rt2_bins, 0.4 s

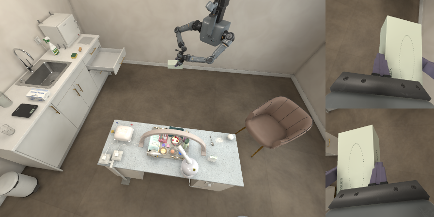R 323 -343 839, 45 -33 -83, -73 -67 -14, 0. L 433 -260 839, 19 -53 -83, -84 -52 14, 0. Base. Camera 1919 747 2246, -44 -38 -82, -65 76 0

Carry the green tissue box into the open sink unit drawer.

0 128 128 128 128 128 128 254 128 128 128 128 128 128 255 177 73 124
